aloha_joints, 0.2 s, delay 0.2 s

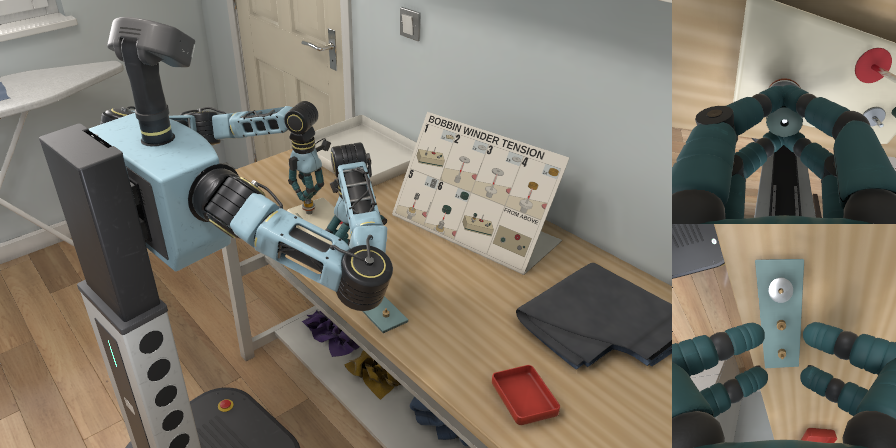R joints 36 67 -32 135 77 -104 68, 362 -254 150, 7 0 -100, 97 -21 7, 23, tips 19 -20 109, 19 20 109, -19 20 109, -19 -20 109. L joints 65 19 -67 95 67 -105 161, 455 37 118, 0 0 -100, 6 -100 0, 0, tips 20 3 130, 19 -4 130, -19 -3 130, -19 3 130. Torso joints 663. Base. Camera -474 -1162 1032, 54 63 -56, 74 -67 -5
[1.143, 0.336, -1.169, 1.660, 1.178, -1.840, 2.815, 0.00, 0.020, 0.003, 0.130, 0.019, -0.004, 0.130, -0.019, -0.003, 0.130, -0.019, 0.003, 0.130, 0.625, 1.176, -0.564, 2.363, 1.349, -1.823, 1.191, 0.21, 0.019, -0.020, 0.109, 0.019, 0.020, 0.109, -0.019, 0.020, 0.109, -0.019, -0.020, 0.109, 0.663, 0.000, 0.000, 0.000]

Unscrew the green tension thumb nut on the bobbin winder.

[1.188, 0.353, -1.220, 1.663, 1.221, -1.803, 2.172, 0.06, 0.018, 0.011, 0.132, 0.019, -0.012, 0.131, -0.019, -0.013, 0.131, -0.019, 0.013, 0.131, 0.625, 1.176, -0.564, 2.364, 1.349, -1.823, 1.191, 0.21, 0.019, -0.020, 0.109, 0.019, 0.020, 0.110, -0.019, 0.020, 0.110, -0.019, -0.020, 0.110, 0.663, 0.000, 0.000, 0.000]
